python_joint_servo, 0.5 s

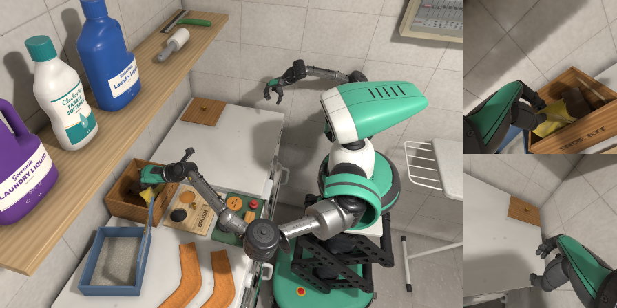R joints 115 98 -76 134 75 -94 59, 399 -379 195, 0 0 -100, 89 -46 0, 41, tips 15 19 124, 24 75 125, 6 75 126, -10 40 66, -21 39 60. L joints 102 45 -84 79 53 -51 46, 741 233 158, 34 -1 -94, -94 0 -34, 1, tips 13 -34 125, 23 -50 125, 7 -50 127, -10 -43 56, -22 -42 51. Torso joints 196. Base. Camera 243 861 1043, 20 -69 -70, -96 -28 0
right.servo_j([2.001, 1.715, -1.327, 2.346, 1.310, -1.638, 1.038])
right.gripper.move(0.041)
right.move_thumb(0.015, 0.019, 0.124)
right.move_index(0.024, 0.075, 0.125)
right.move_middle(0.006, 0.075, 0.126)
right.move_ring(-0.010, 0.040, 0.066)
right.move_little(-0.021, 0.039, 0.060)
left.servo_j([1.779, 0.786, -1.474, 1.379, 0.924, -0.886, 0.795])
left.gripper.move(0.001)
left.move_thumb(0.013, -0.034, 0.125)
left.move_index(0.023, -0.050, 0.125)
left.move_middle(0.007, -0.050, 0.127)
left.move_ring(-0.010, -0.043, 0.056)
left.move_little(-0.022, -0.042, 0.051)
torso.move(0.196)
base.move(0.000, 0.000, 0.000)

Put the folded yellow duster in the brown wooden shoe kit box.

right.servo_j([2.002, 1.715, -1.326, 2.346, 1.311, -1.639, 1.037])
right.move_index(0.024, 0.076, 0.125)
left.servo_j([1.690, 0.671, -1.524, 1.169, 0.882, -0.723, 0.796])
left.gripper.move(0.000)
left.move_thumb(0.016, -0.050, 0.119)
left.move_index(0.022, -0.044, 0.124)
left.move_middle(0.006, -0.041, 0.121)
left.move_little(-0.021, -0.041, 0.051)
